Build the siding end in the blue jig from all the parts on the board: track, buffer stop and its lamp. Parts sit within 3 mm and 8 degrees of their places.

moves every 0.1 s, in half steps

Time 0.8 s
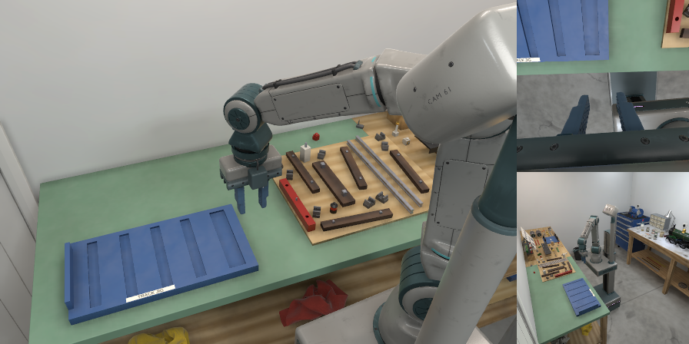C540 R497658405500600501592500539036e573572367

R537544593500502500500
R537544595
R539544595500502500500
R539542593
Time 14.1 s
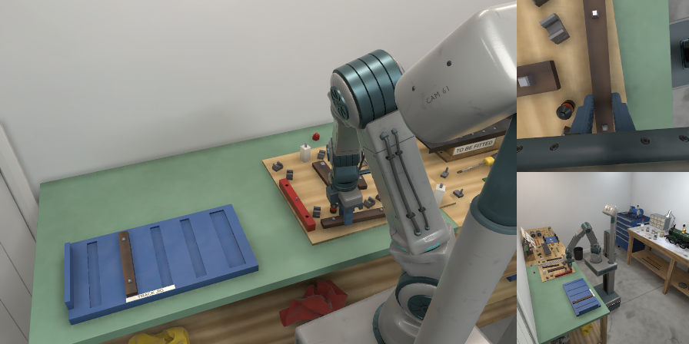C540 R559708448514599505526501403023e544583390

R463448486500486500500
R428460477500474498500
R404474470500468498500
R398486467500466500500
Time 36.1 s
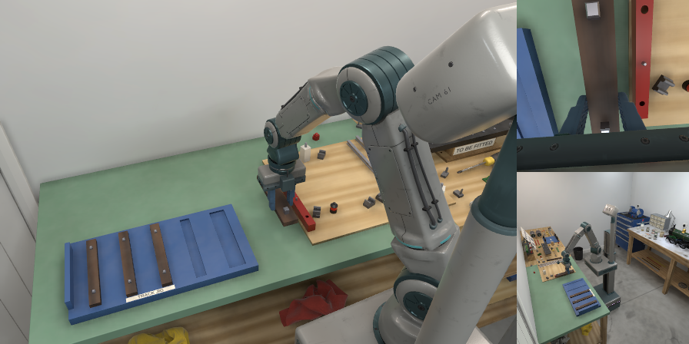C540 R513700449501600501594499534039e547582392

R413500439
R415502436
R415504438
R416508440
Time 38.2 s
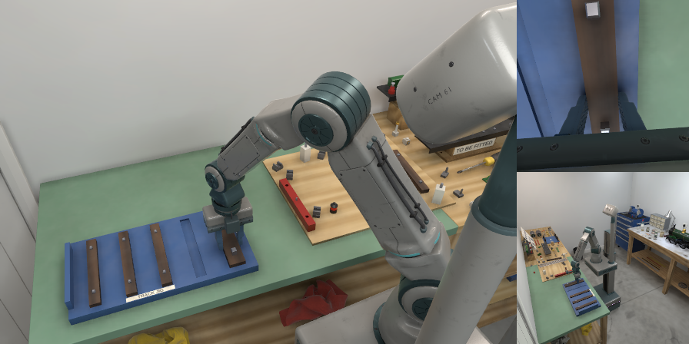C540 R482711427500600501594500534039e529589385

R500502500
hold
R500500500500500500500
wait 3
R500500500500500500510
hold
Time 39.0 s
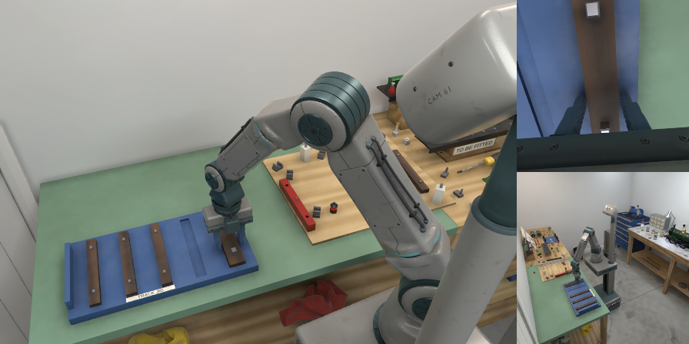C540 R482711427500600501594500534049e529589385

hold
hold
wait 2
R500474500
R507450503
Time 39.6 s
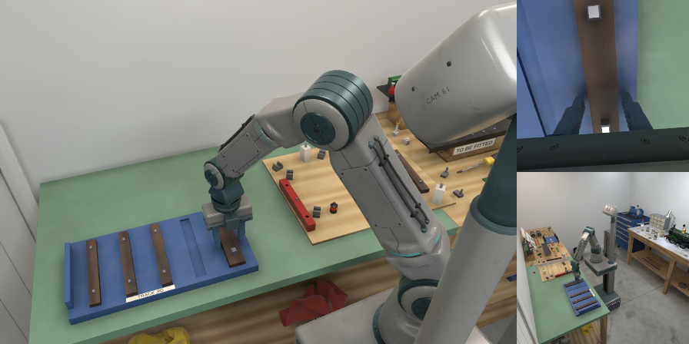C540 R482707427500600501594500534049e530588384

R539450518
R573464537500502500487
R593478548
R597488550500502500500
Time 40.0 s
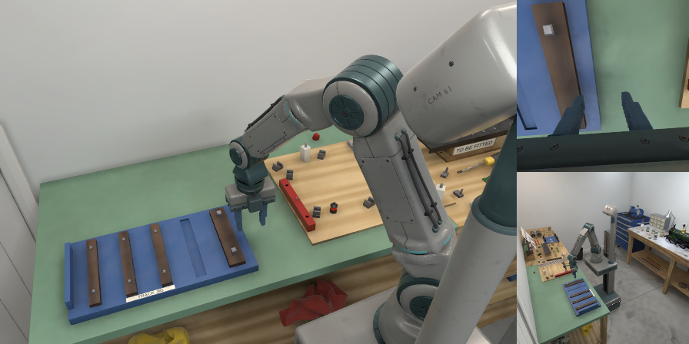C540 R499700435499600501594500533049e541582384

R599494551
R599496551500502498500
R599498551500504498500
R599500549
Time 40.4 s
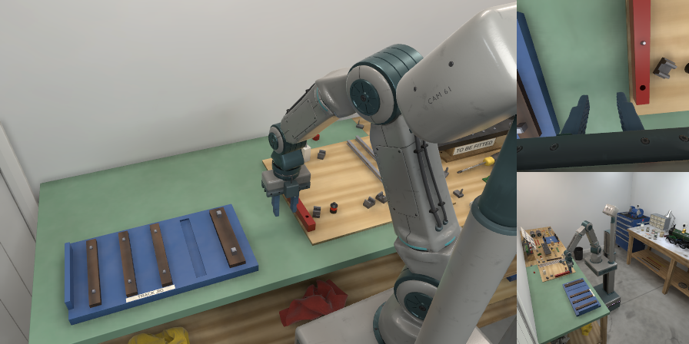C540 R518699444500600500595500531036e550580388

R599500551502502500500
R599500551
R597500552500502500500
R597500552500504500500
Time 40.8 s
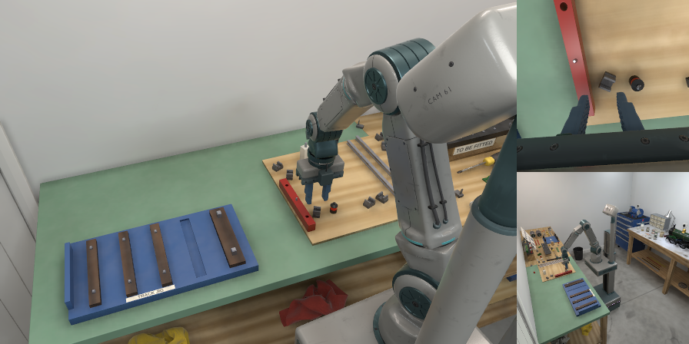C540 R542700457500600501596500530036e557579393

R599500551
R599500551500502500500
R599500551500502498500
R597500552500502498500e516512538
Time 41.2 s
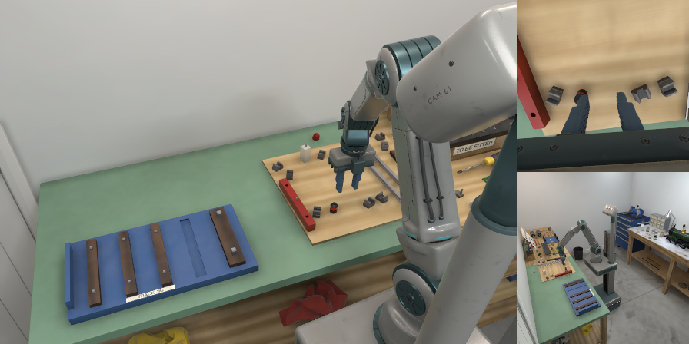C540 R564699468500600500596500528036e562581401

R597500550500504500500e518516540
R599500551e525518543
R601500551502502500500
R599500551502502500500
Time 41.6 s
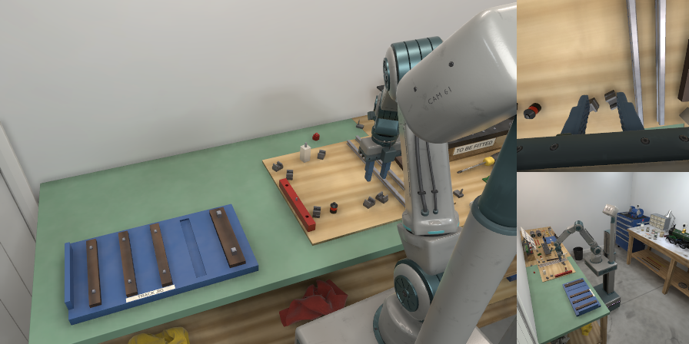C540 R586699479500600500597500526036e568585410

R597502552
R597504552500502498500
R599504551500504498500
R595506548
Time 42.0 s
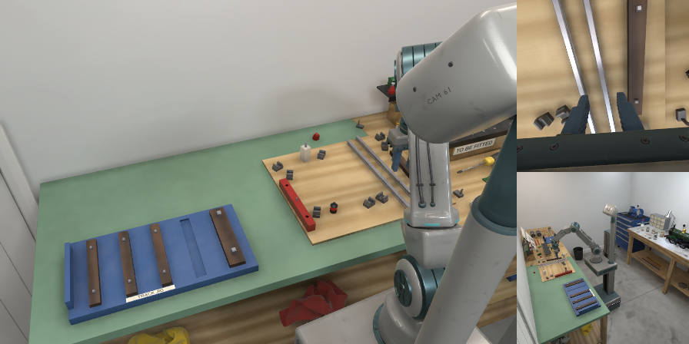C540 R608700490501600500597499524036e576591421

R577510539
R553512528
R526508514
hold
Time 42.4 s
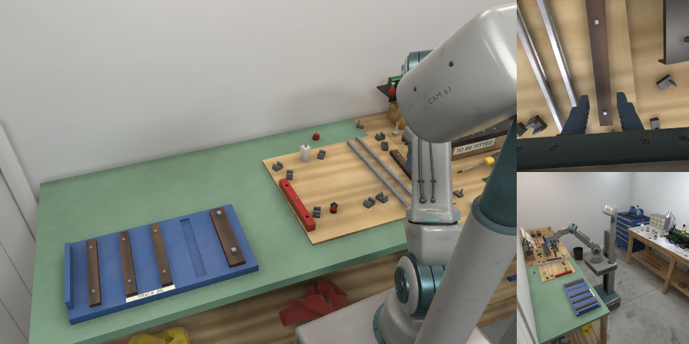C540 R618702495501600500597499524036e582597428

hold
hold
R500500500
hold
R502512498
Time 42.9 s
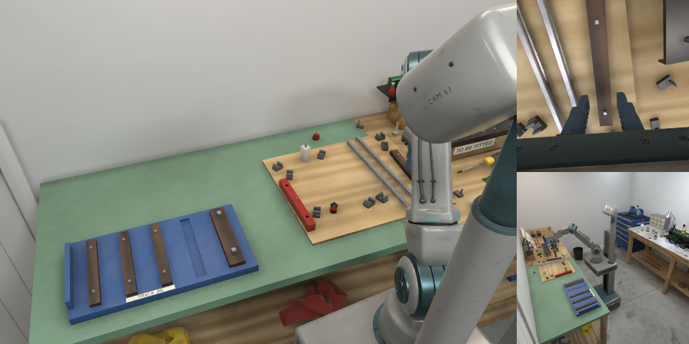C540 R618702494501600500597499524036e582597428

R503532493
R503542493
R502538498502502500500
R500528498
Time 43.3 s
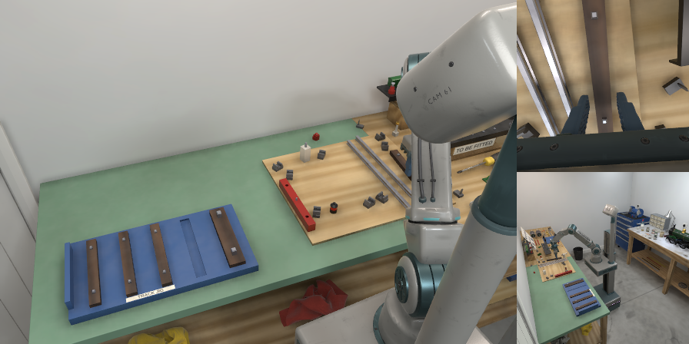C540 R619710494501600500597499523036e583599431

R500516500500500500500
R500508500
hold
R500500500
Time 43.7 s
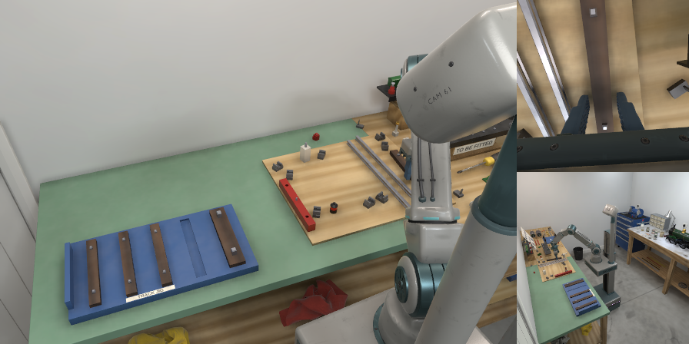C540 R618712493501600500597499523036e583600432

R500498500500500500464
hold
R500500500
hold
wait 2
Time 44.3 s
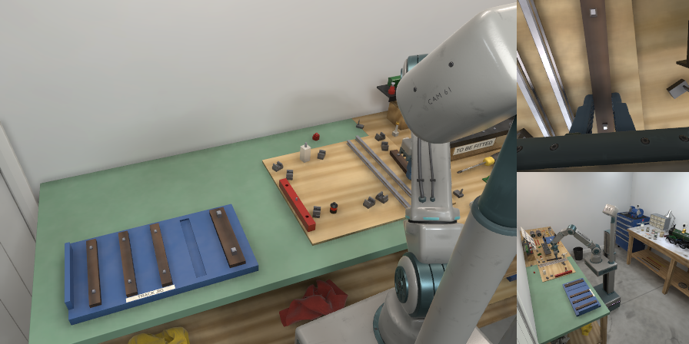C540 R618712493501600500597499523023e583600432

R489478494
R474458486
R445450472500498500500
R421456460e453456449
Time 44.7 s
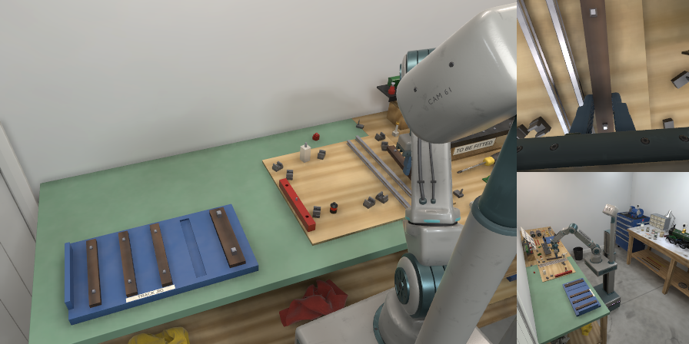C540 R612705490501600501597499524023e580594426

R406468454500498500500
R401478451
R401486451498498500500
R401490451
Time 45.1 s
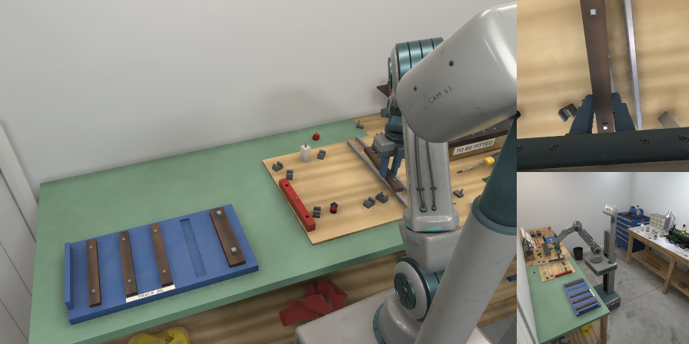C540 R591700480501600501597499525023e570586413

R401496451500498500500
R401498451500496502500
R401498451
R401498451498498500500
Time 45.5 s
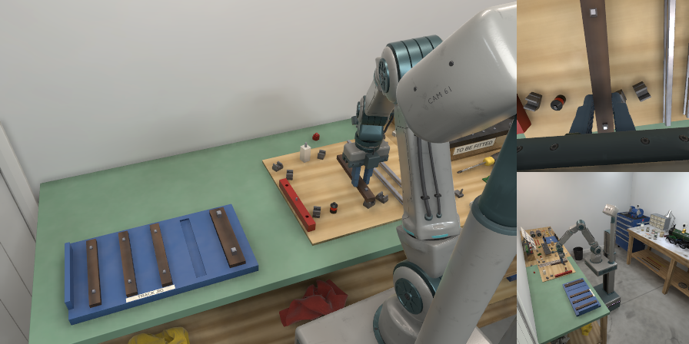C540 R569699470500600501596499527023e564581403

R399500451
R399500451500498500500
R401500451
R403498452500498500500
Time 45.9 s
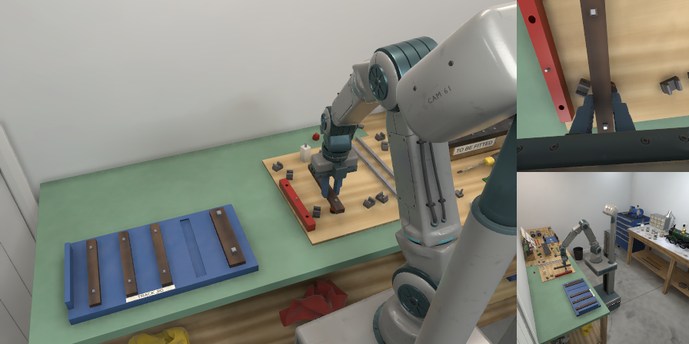C540 R549699460501600501596499528023e558579395

R401500453e469500470
R401500451498498502500e467502473
R401500451498496502500
R401498453
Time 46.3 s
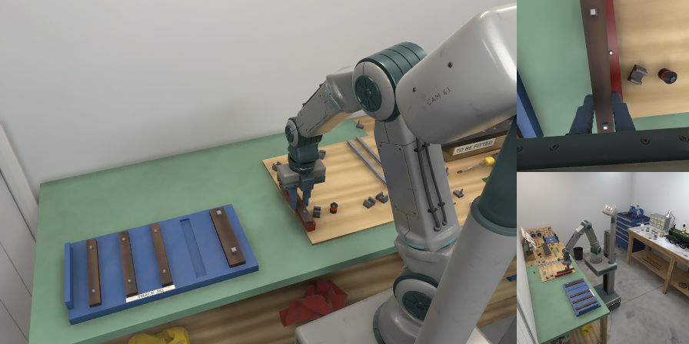C540 R528699450500600501596499529023e552580389

R401500451500498500500
R401500451
R401500451500498500500
R401498453
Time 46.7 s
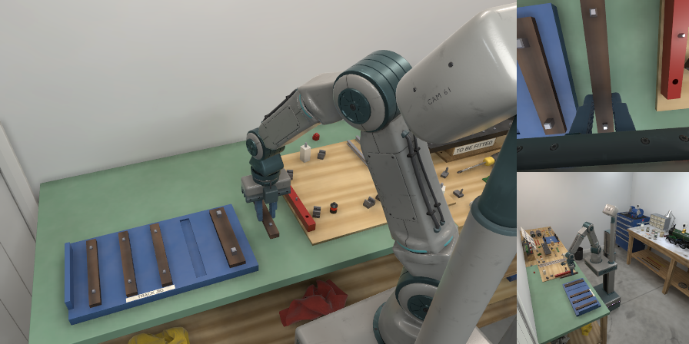C540 R503699438501600501595499531023e544581385

R401500453500498502500
R399500451500496502500
R400500453
R401502451
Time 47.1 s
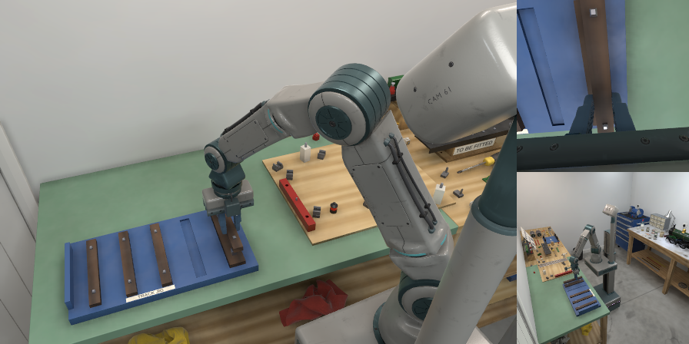C540 R480699427500600501594500533023e534586382

R401504453500498500500
R408508456e446532480
R441526471500498502500
R476538488
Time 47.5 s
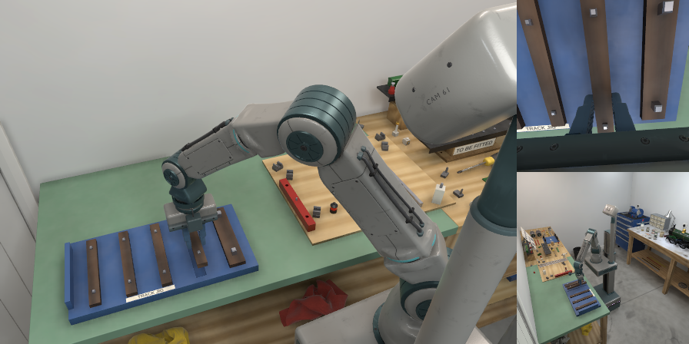C540 R462702418500600501594499534023e523592379

R496528501
hold
hold
R502498500
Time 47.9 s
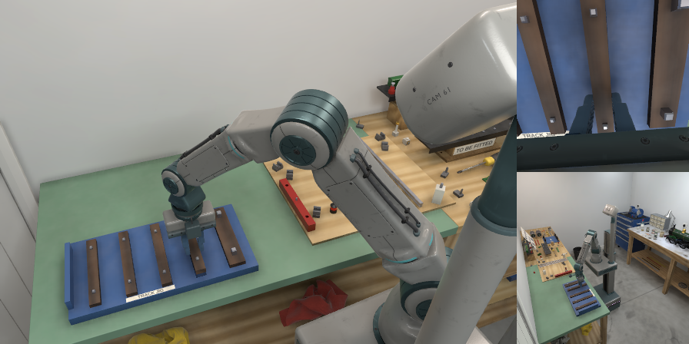C540 R461706418500600501594500534023e521594380

hold
hold
R498508502
R499516504500502498500
R499518504
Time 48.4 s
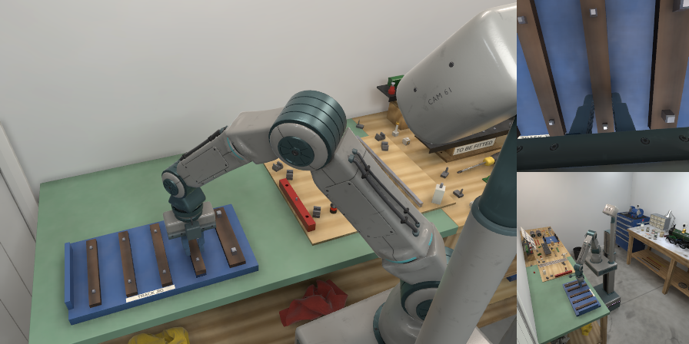C540 R461708419500600501594500534023e520595380

R500516502
R500512502
R500510502
hold
